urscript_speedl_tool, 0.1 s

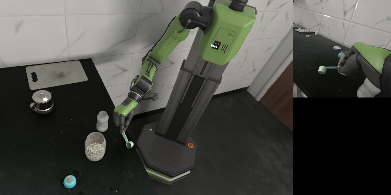R 36 738 541, -2 88 -48, -70 -36 -62, 0, tips 15 38 125, 17 50 125, 6 44 63, -10 43 56. Camera 854, 13 69 71, 98 -19 0

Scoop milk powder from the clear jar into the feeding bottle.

speedl(in_tool([0.015, 0.182, -0.141, -0.14, -0.75, -0.69]), a=5)
rq_move(255)
set_thumb([0.000, 0.000, 0.000])
set_index([0.000, 0.000, 0.000])
set_middle([0.000, 0.000, 0.000])
set_ring([0.000, 0.000, 0.000])
